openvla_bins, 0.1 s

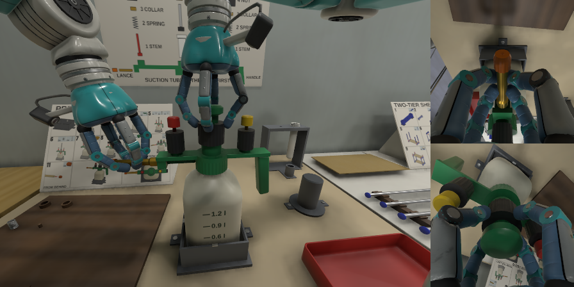R -7 -37 253, 0 94 33, -99 -4 12, 39, tips 0 -26 122, 26 0 122, 0 26 122, -26 0 122. L -145 32 262, 26 90 34, -75 -3 66, 13, tips 0 13 122, 13 0 122, 0 -13 123, -14 0 123. Base. Head -38 20. Camera 315, 0 -94 -34

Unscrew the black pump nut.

128 128 128 128 128 128 49 128 128 128 128 128 128 127 128 128 128 128 128 128 128 128 128 128 128 0 128 128 128 128 128 128 128 128 128 128 128 128 128 128 128 128 128
